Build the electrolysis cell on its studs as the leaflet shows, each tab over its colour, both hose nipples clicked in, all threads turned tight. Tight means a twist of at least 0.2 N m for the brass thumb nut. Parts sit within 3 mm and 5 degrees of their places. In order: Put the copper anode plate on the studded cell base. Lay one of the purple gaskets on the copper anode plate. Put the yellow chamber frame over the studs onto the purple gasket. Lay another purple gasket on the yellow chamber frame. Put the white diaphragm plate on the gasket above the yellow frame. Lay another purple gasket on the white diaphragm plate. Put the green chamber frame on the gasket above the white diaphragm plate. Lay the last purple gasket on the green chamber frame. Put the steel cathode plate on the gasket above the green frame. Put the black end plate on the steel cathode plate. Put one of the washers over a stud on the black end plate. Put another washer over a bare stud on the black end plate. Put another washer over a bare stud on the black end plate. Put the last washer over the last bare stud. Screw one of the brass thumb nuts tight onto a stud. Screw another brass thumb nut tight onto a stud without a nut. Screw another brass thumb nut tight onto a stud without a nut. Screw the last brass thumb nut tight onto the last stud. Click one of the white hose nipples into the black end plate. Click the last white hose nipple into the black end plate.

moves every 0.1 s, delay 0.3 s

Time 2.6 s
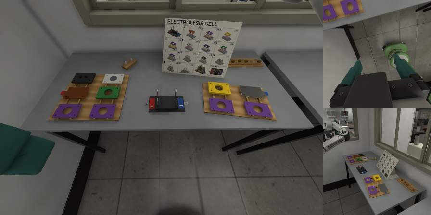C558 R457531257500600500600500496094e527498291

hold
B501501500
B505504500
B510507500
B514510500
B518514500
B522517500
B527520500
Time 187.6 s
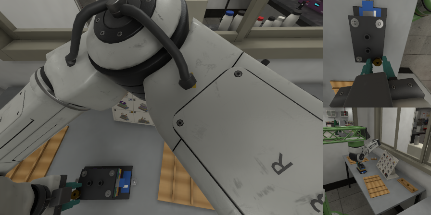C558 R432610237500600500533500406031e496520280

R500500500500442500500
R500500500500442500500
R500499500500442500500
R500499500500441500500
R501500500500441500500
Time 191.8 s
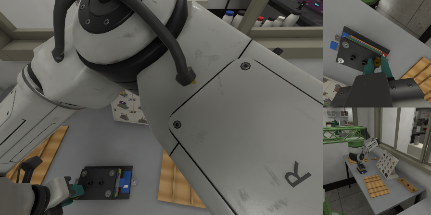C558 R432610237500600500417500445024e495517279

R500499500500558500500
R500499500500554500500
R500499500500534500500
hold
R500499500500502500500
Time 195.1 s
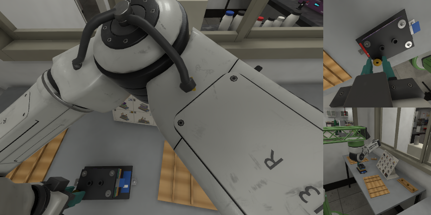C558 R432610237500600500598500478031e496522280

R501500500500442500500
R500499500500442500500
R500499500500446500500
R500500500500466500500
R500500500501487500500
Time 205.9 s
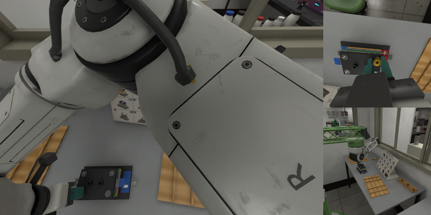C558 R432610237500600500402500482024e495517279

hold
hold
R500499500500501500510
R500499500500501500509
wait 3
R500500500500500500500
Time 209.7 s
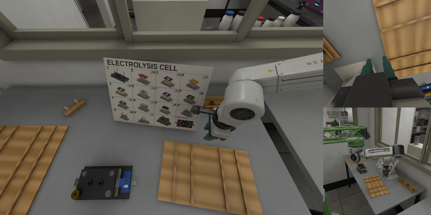C558 R550614287500600500480500402032e612507266

R534506538501480500500
R534506538500481500500
R534506539500481500500
R534506539501480499500
R534506538501480499500
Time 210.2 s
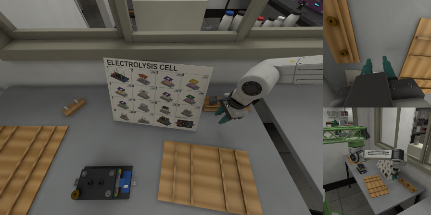C558 R570617307500600500517500401032e619512260

R534506537500481500500
R532506536500482500500
R526505530501487500500
R519503521501492500500
R510501511
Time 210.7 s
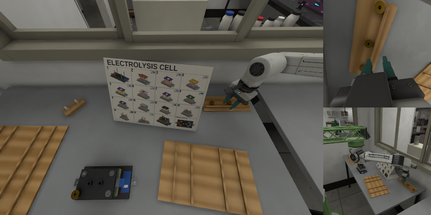C558 R588621328500600499550500413032e619523261

hold
hold
hold
R500508500
R500516500
R500516500
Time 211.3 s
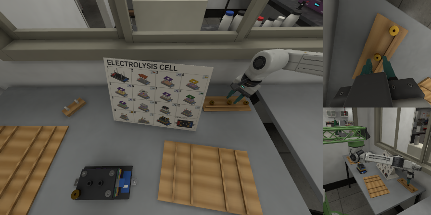C558 R595622335499600500559500419032e617528264

R500510500
R500505500
hold
hold
hold
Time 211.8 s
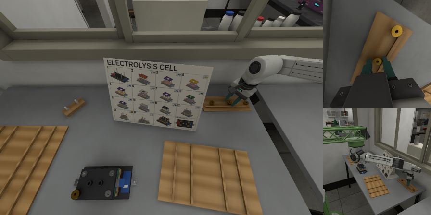C558 R595628335500600500559500419032e616532265

R500499500500499499468
hold
R500500499500500500500
R500500499
hold
hold
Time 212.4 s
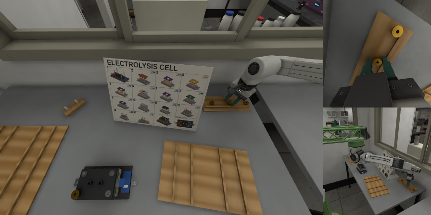C558 R595628335500600500559500420032e616532265

hold
hold
R500494500
R499484499
R495477494500497500500
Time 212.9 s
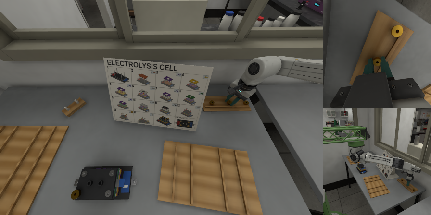C558 R595629335500600500559500419023e616532265

R488477486500492500500
R479481476500487500500
R470487468499482500500
R466491462499479500500
R463492460499477501500
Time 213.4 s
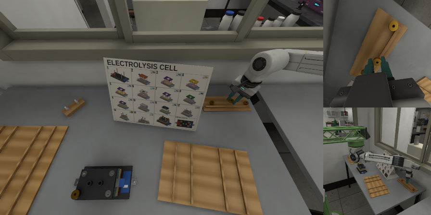C558 R592620331500600501565500424023e618526262

R463492459500477501500
R463492459500477500500
R462492459499477500500
R462491459499476500500
R462491459499476500500
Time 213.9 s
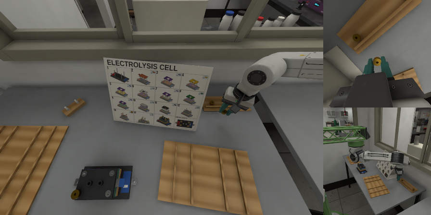C558 R572615311500600501590500456023e621516258

R462492460500477500500
R460492463500477500500
R457491466499477500500
R453492471499477500500
R450492476500477500500
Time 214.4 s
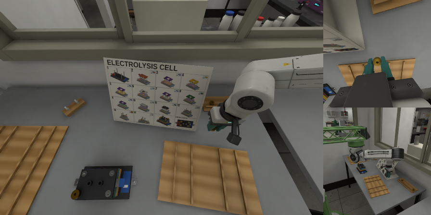C558 R552610289500600501600500499023e618510260

R449492478500477500500
R449492480499477500500
R448492481499477500500
R448491482500477500500
R447492481500477501500
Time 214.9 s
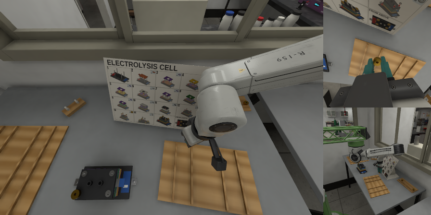C558 R525606275500600500591500541023e601508276

R448493481500477501500
R448495481500477501500
R448496481500477500500
R447498482500477500500
R447499482500476500500
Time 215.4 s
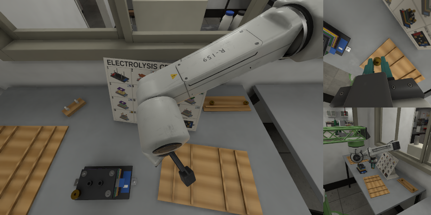C558 R497602265500600500565500576023e571510291

R448500481500477501500
R450500482500478501500
R457500485500483500500
R467500488500492500500
R480499492500498501500
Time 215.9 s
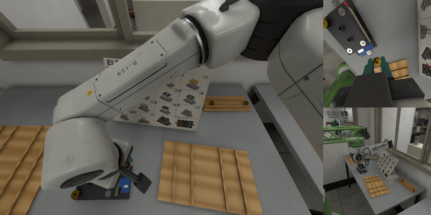C558 R469602255500600500526500596023e539515294

R492499497
hold
hold
R500505500
R500510500
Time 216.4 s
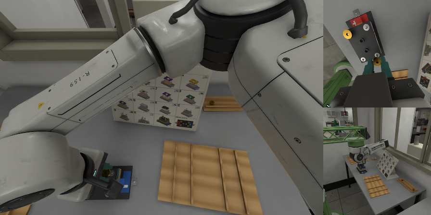C558 R456602251500600500515500599023e523517292

R501512500
R501511500
R500508500
R500506500
R500504499
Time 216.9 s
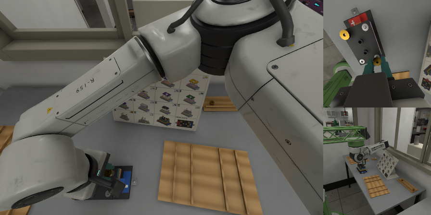C558 R456606251500600500515500599023e523519292

R500503499
R500503500
hold
R500501500
hold
